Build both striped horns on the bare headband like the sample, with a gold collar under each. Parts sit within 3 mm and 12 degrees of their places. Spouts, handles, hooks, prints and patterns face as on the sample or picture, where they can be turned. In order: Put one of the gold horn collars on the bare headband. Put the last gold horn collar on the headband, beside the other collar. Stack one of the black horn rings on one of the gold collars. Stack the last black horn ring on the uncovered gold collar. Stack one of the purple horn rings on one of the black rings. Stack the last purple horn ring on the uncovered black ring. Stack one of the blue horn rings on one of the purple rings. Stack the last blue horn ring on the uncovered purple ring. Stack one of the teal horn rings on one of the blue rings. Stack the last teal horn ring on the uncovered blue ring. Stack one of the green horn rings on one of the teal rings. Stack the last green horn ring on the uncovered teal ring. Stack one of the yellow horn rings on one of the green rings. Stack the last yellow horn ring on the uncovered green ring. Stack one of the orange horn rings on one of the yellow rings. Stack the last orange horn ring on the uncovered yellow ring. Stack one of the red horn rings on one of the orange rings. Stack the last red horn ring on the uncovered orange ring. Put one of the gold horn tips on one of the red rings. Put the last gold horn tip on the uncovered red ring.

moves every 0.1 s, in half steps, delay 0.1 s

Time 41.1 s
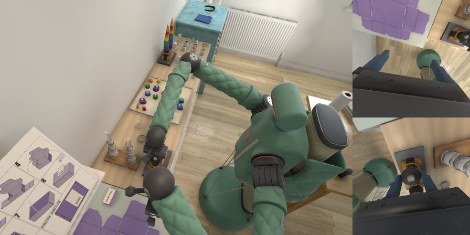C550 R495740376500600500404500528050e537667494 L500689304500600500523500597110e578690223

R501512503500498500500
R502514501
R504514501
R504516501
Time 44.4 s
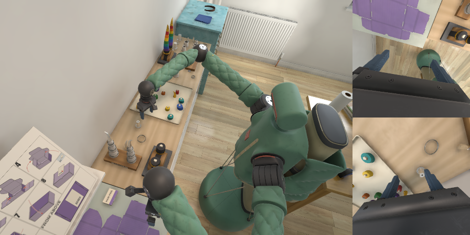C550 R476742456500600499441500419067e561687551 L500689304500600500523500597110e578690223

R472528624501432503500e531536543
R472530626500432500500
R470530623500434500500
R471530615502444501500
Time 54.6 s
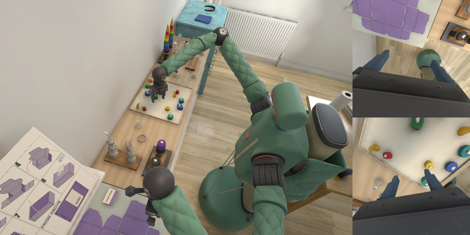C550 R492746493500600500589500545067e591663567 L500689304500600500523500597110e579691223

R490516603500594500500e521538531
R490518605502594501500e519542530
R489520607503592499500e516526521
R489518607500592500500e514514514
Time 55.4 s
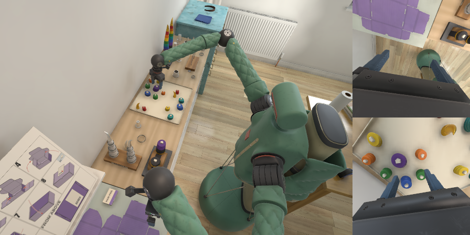C550 R487754536500600500571499429067e604671578 L500689304500600500523500597110e579691223

R497524533e491544512
R501522515
R503512503
R503504499
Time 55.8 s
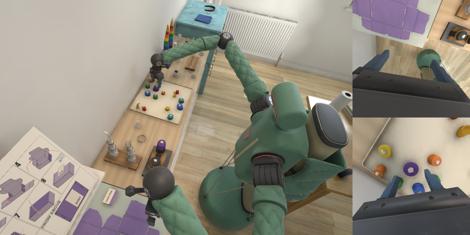C550 R486760545500600500565500424067e605678581 L500689304500600500523500597110e579691223

hold
hold
hold
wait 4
R502512501
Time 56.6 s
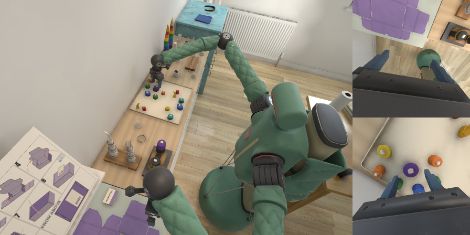C550 R486761545500600500565500424067e605678581 L500689304500600500523500597110e579691223

R502526501500502500500
R501538503
R501538503
R504530501
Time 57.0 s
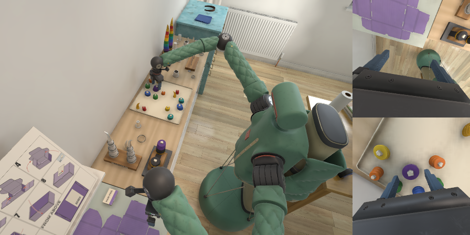C550 R486766545500600500565500424067e604680581 L500689304500600500523500597110e579691223

R502520501499500502460
R502508501499500502460
R504500501500500500460
R504496501500500500460
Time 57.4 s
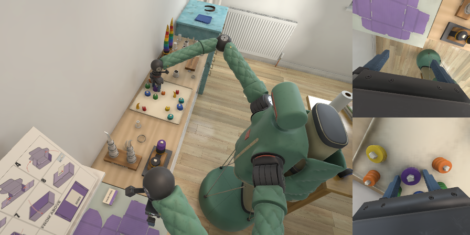C550 R486771545500600500565500424049e603682582 L500689304500600500523500597110e579691223

R502494501500500500490
R501480496500500500490
R503464486500500500490
R505452457500498500500e485476484
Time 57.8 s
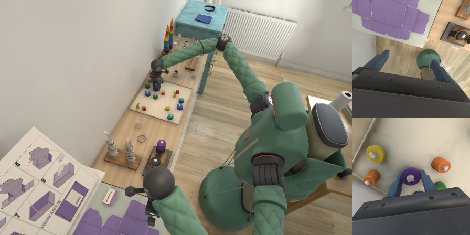C550 R486770544500600500565500424047e603682582 L500689304500600500523500597110e579691223

R508446424500492500500e473468475
R510448397500476500500e465472473
R509454386498458499500e460478471
R509458380498434499500e453482466
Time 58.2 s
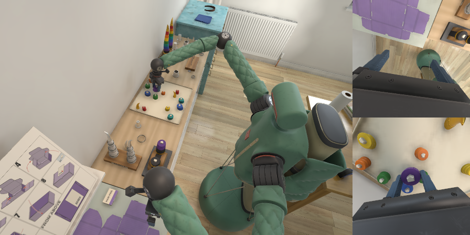C550 R487760530500600501571501429047e601676578 L500689304500600500523500597110e579691223

R510460378498416499500e449488465
R510460378500408500500e448488462
R511462381500406500500e445488459
R511462381498406499500e444490456
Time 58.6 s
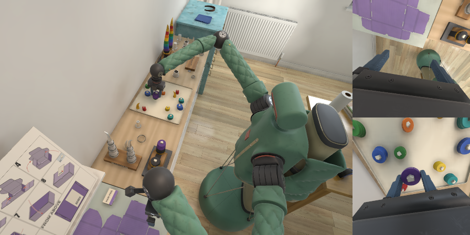C550 R488751504500600501598500478047e592671572 L500689304500600500523500597110e579691223

R511462381498408499500e440492453
R512462379498406499500e436494447
R509462380500404500500e437494445
R509464382499406502500e434498440
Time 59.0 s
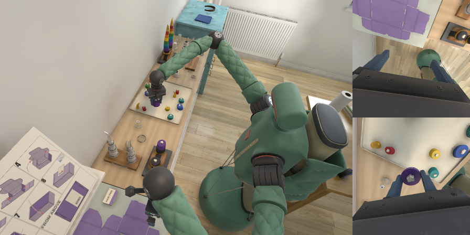C550 R490744478500600500589499546047e581668563 L500689304500600500523500597110e579691223

R511466381498406499500e435500438
R512466379498406499500e431502431
R511468381498408499500e434504429
R511468376499404502500e432506422
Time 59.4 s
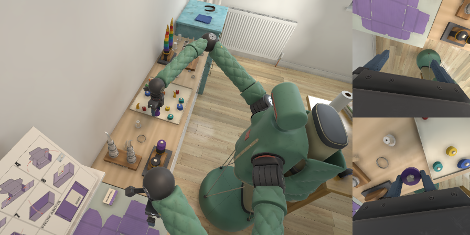C550 R491737452500600500539499592047e569667551 L500689304500600500523500597110e578691223

R511472376499404502500e432510418
R511474376498404499500e432512412
R511476381498406499500
R511482376500406500500
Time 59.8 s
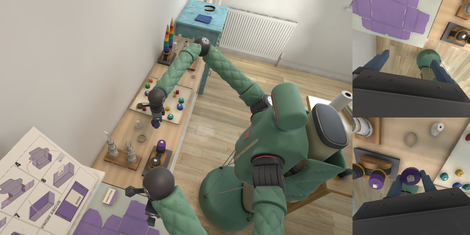C550 R492731426500600500470500595047e556667535 L500689304500600500523500597110e578690223

R511486374499406502500
R511494376498414499500
R512500379498424499500e447524394
R510504389500444500500e456516397
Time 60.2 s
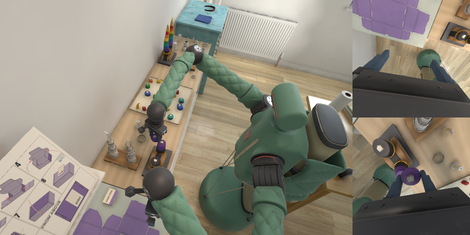C550 R493729399500600500417500555047e543670515 L500689304500600500523500597110e578690223

R510506402499464502500
R509514429497484501500
R506518455497494501500
R503520480
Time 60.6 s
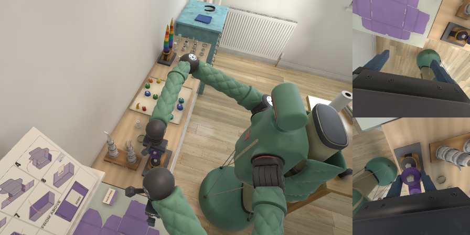C550 R494731378500600500404500529047e536673497 L500689304500600500523500597110e578690223

R504518495500500500500
R504508501
R502500501
hold
